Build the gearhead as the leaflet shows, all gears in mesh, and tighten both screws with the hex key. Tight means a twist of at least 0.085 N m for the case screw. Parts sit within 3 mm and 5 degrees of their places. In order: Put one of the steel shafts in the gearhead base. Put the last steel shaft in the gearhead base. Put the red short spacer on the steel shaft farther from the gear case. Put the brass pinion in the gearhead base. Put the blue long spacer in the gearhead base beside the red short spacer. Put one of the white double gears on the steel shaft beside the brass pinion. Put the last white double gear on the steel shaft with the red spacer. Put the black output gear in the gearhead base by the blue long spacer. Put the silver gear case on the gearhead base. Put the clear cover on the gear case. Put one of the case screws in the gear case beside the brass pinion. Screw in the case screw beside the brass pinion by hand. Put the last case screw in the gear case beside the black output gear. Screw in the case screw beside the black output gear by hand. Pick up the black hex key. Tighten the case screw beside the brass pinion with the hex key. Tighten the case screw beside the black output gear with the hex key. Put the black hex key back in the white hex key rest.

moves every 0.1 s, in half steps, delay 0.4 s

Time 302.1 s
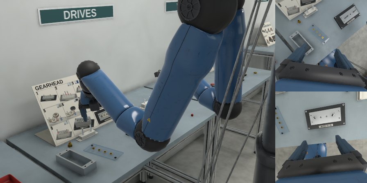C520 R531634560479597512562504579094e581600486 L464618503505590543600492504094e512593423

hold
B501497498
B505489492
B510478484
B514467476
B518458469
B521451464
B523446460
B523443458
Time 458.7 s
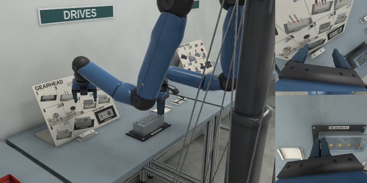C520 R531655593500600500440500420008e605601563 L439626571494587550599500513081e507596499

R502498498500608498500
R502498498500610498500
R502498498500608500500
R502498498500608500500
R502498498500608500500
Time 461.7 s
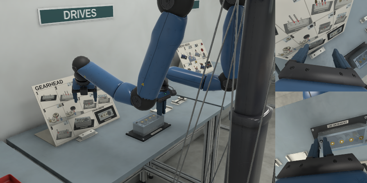C520 R532655593500600500431500428016e605600563 L439626571494587550599500513081e507596499

R500500500498396500500
R500500500498396500500
R500498500500396500500
R500498500500396502500
R502500500500396502500
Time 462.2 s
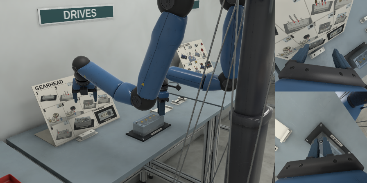C520 R531655593501600500534499406016e605601563 L439626571494587550599500513081e507596499

R502500500500396500500
R500500500500394500500
R500500500500394500500
R500500500500396500500
R500498500498404500500
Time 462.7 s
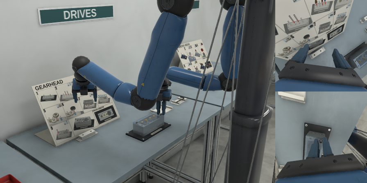C520 R532655593500600500597500478016e605600563 L439626571494587550599500513081e507596499

R500498500498440500500
R500500500500480500500
hold
R500500500500500500484
hold
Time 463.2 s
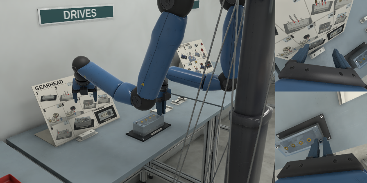C520 R532654593501600499576500566016e605601563 L439626571494587550599500513081e507596499

hold
hold
hold
hold
R502498500500508500500
R502498500500548500500
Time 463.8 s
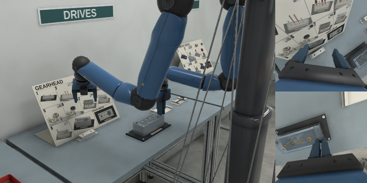C520 R531655593501600499573500569009e605601563 L439626571494587550599500513081e507596499

R502498500502588500500
R502500500502604500500
R502500500500608500500
R502498500500610498500
R502498500500608498500
R502498500500608498500
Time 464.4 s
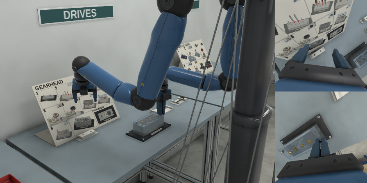C520 R531655593501600500592500539008e605601563 L439626571494587550599500513081e507596499

R502498500502608500500
R502498500502608498500
R502498500500610498500
R502498500500610500500
R504498499500608500500
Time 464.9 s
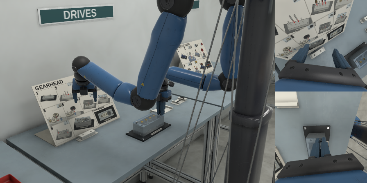C520 R531655593500600499580499440008e605601563 L439626571494587550599500513081e507596499

R504498499500608500500
R504498499500608498500
R504498499500608498500
R504498499500610500500
R504498497500610500500
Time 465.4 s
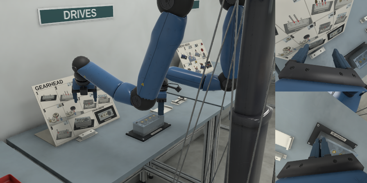C520 R531655593500600500488500401008e605601563 L439626571494587550599500513081e507596499

R502498498500608498500
R502498498500608498500
R502498498500608498500
R502498498500608500500
R502498498502608500500
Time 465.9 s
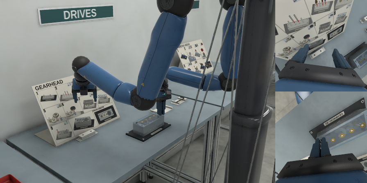C520 R531655593500600500408500461008e605600563 L439626571494587550599500513081e507596499

R502498498500608500500
R502498498500602500514
R502498498500562500508
R502498498500522500500
hold
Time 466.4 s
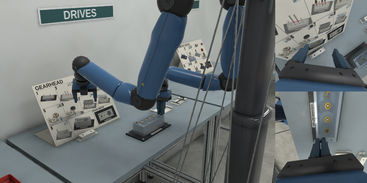C520 R531655593501600500420501560008e605600563 L439626571494587550599500513081e507596499

hold
hold
hold
hold
hold
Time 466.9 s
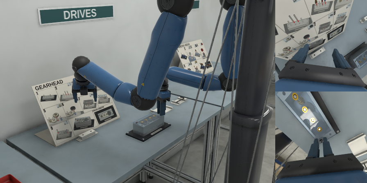C520 R532655593500600500459500591017e605600563 L439626571494587550599500513081e507596499

R500500500
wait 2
R500500500500454500500
R500500500500406500500
R500498500500392500500
R500498500500392500500
R500500500498392500500
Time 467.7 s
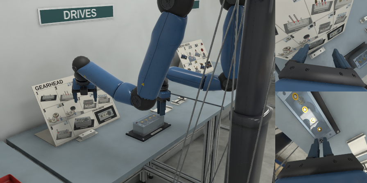C520 R532655593500600500458500591016e605600563 L439626571494587550599500513081e507596499

R500500500498392500500
R500500500500392500500
R500500500500390500500
R502500500500390500500
R502498500500392500500
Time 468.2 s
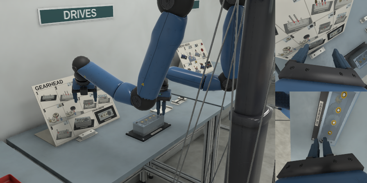C520 R531655593500600500403500526016e605600563 L439626571494587550599500513081e507596499

R500498500500392500500
R500500500500392500500
R500500500500392500500
R500500500498392500500
R500500500498392500500
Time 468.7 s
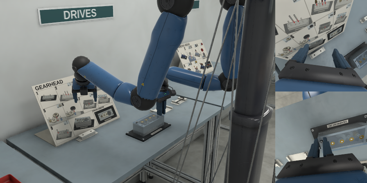C520 R532655593501600500437500422016e605600563 L439626571494587550599500513081e507596499

R500500500500392500500
R500498500500390500500
R500498500500390500500
R500500500500392502500
R500500500500400502500
